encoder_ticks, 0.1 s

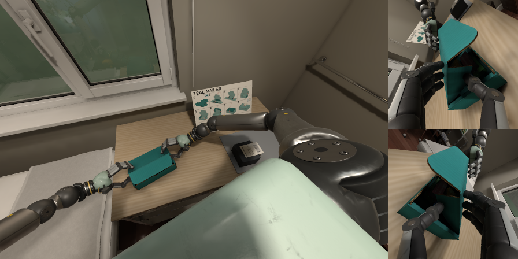R joints 44 50 -80 86 -24 35 65, 499 -84 117, 8 93 -36, 54 26 80, 36, tips 0 -28 145, 23 27 147, 0 26 146, -23 26 147. L joints 59 54 -108 89 0 36 79, 491 111 121, 11 -93 -36, -55 24 -80, 37, tips 0 29 145, 23 -26 147, 0 -26 147, -23 -26 146. Torso joints 839. Base. Head -30 52. Camera 120 -37 779, 53 -31 -79, -50 -87 0
2551,2617,1135,3023,1777,2444,2791,36,0,-28,145,23,27,147,0,26,146,-23,26,147,2725,2663,823,3065,2045,2463,2946,37,0,29,145,23,-26,147,0,-26,147,-23,-26,146,839,0,0,2048,1708,2640

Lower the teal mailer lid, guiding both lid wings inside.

2551,2616,1134,3023,1776,2443,2792,35,0,-28,145,23,24,146,0,26,146,-23,26,146,2725,2663,824,3065,2044,2465,2948,36,0,28,145,23,-26,147,0,-27,147,-23,-27,147,839,0,0,2048,1708,2640
